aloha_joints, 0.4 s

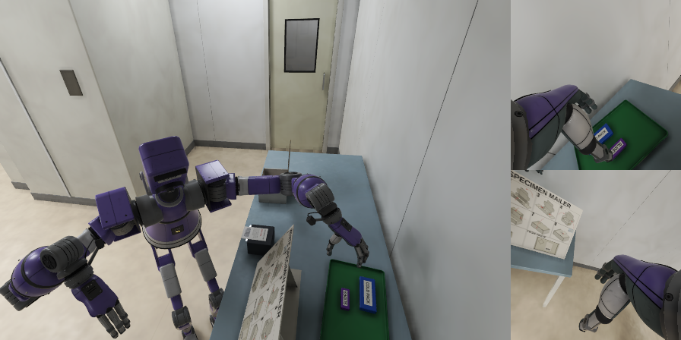R joints 89 67 -20 128 88 -97 27, 421 -246 277, 0 0 -100, 91 42 0, 80, tips 15 -1 125, 21 94 125, 4 94 125, -12 95 122. L joints 116 67 -60 90 60 -88 49, 580 433 267, 7 -6 -100, -85 -53 -3, 81, tips 15 1 124, 21 -95 126, 4 -94 125, -13 -95 121. Torso joints 383. Base. Camera 975 -77 995, -75 38 -54, 47 88 -4
[2.019, 1.173, -1.040, 1.571, 1.053, -1.540, 0.862, 0.84, 0.015, 0.001, 0.124, 0.021, -0.095, 0.126, 0.004, -0.094, 0.125, -0.013, -0.095, 0.121, 1.557, 1.176, -0.346, 2.229, 1.537, -1.698, 0.465, 0.83, 0.015, -0.001, 0.125, 0.021, 0.094, 0.125, 0.004, 0.094, 0.125, -0.012, 0.095, 0.122, 0.383, 0.000, 0.000, 0.000]

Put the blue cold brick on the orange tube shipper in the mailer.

[1.892, 1.167, -1.056, 1.347, 0.995, -1.351, 0.842, 0.84, 0.015, 0.001, 0.124, 0.021, -0.095, 0.126, 0.004, -0.094, 0.125, -0.013, -0.095, 0.121, 1.558, 1.175, -0.346, 2.229, 1.537, -1.699, 0.465, 0.84, 0.015, -0.001, 0.125, 0.021, 0.094, 0.125, 0.004, 0.095, 0.125, -0.013, 0.095, 0.122, 0.383, 0.000, 0.000, 0.000]
